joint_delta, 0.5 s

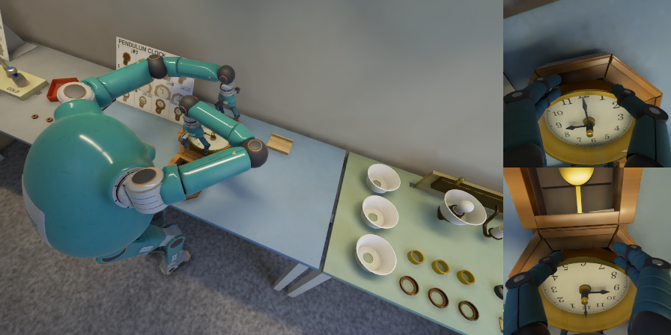R joints 106 45 -69 124 92 -92 -9, 351 -31 90, -2 0 -100, -35 94 1, 76, tips 0 -46 145, 12 45 146, -12 50 146. L joints 107 34 -67 72 -95 94 -23, 579 26 91, 3 0 -100, 12 -99 0, 76, tips 0 46 146, 12 -46 147, -12 -48 146. Torso joints 407. Base. Camera 32 -633 907, 43 37 -82, 72 -69 7

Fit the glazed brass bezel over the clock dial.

R514508518511521492508504t500496500i500503500m500497500 L515501505485511513487504t500503500i500498500m500500501 B500500500
